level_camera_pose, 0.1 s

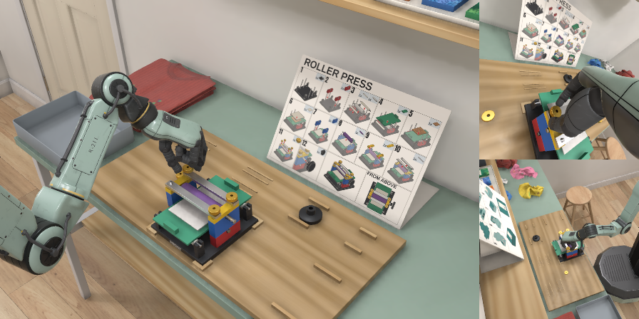R -157 812 999, 4 100 0, 100 -4 2, 15, tips 19 33 149, 20 80 150, 8 53 77, -13 51 68. Base. Camera 965, -3 62 78, 100 4 0
R461703500504600500600496502015t500500500i500500500m500500500r500500500 B500500500

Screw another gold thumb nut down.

R461703500504600500600496502018t500497500i499502500m500498506r500497508
